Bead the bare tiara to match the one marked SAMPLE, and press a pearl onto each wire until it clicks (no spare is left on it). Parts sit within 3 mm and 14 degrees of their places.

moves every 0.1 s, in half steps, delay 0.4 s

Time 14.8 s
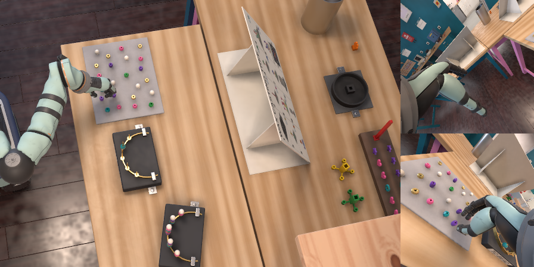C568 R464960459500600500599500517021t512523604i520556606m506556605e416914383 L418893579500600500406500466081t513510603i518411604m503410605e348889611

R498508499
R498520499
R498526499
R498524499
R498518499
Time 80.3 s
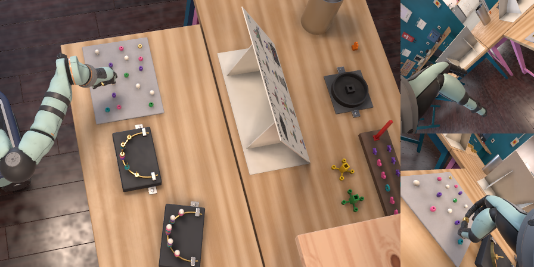C568 R468951458500600500591500541004t515526590i515549592m506537559e414910381 L418893579500600500406500466081t513510603i518411604m503410605e348889611

R527466408
R527470406
R527478406
R528488404
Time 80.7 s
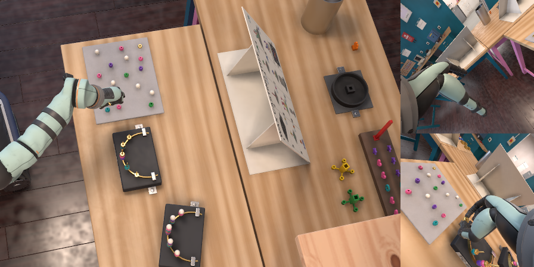C568 R475942437500600500591500541004t515526590i515549592m506537559e402901373 L418893579500600500406500466081t513510603i518411604m503410605e348889611

R527502406
R524524419
R520542435
R511548459
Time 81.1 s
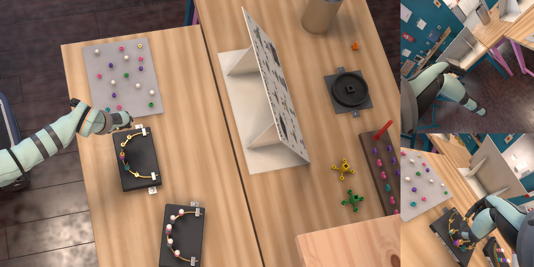C568 R482938416500600501591500541004t515526590i515549592m506537559e395895371 L418893579500600500406500466081t513510603i518411604m503410605e348889611

R503542480
R498528493
R496514501
hold
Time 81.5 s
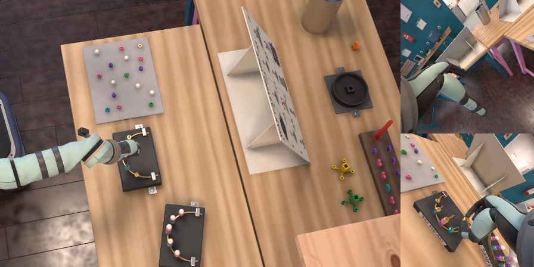C568 R486946402500600501591500541004t515526590i515549592m506537559e395897371 L418893578500600500406500466081t513510603i518411604m503410605e348889611

hold
hold
R498500501
R498502501
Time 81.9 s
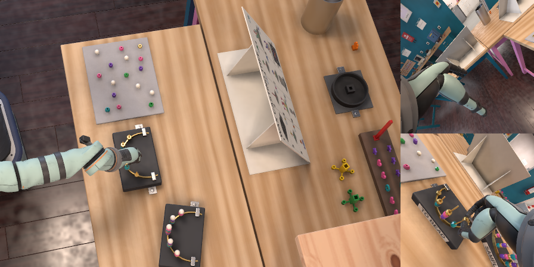C568 R487951401500600500591500541004t515526590i515549592m506537559e396898370 L418893579500600500406500466081t513510603i518411604m503410605e348889611

R498504501
R498506501
R498508501
R498512501
R496520499
